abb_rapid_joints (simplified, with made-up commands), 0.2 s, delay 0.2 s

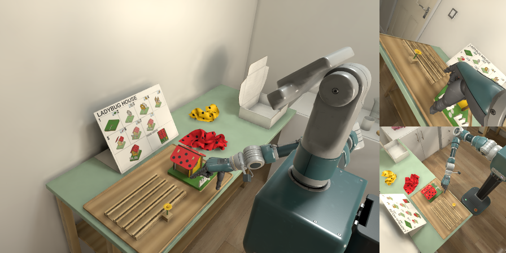R joints -26 77 -9 121 39 -9 21, 426 -247 99, 31 18 -93, 79 50 36, 71, tips 15 -12 123, 15 105 124, 6 43 75, -9 40 66, -21 39 59. Torso joints 789. Base. Camera -3 489 903, 49 -68 -54, -78 -62 7
MoveAbsJ [-26.4,77.2,-9.2,120.8,38.9,-9.3,21.2], v10, fine, tool0;
g_MoveTo 70.9;
Set_thumb [14.8,-11.6,123.2];
Set_index [15.4,105.0,124.0];
Set_middle [6.0,43.4,74.8];
Set_ring [-9.5,39.9,65.7];
Set_little [-21.3,39.0,59.3];
Set_torso [788.9];
Set_base [0.0,0.0,0.0];

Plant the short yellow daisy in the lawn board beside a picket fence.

MoveAbsJ [-0.4,84.5,-36.1,121.5,50.2,-4.9,8.1], v600, fine, tool0;
g_MoveTo 51.8;
Set_thumb [14.8,5.6,127.0];
Set_index [14.7,88.6,128.2];
Set_middle [6.0,43.5,72.2];
Set_ring [-9.7,40.4,64.1];
Set_little [-21.4,39.0,58.0];
Set_base [-0.1,0.0,0.0];
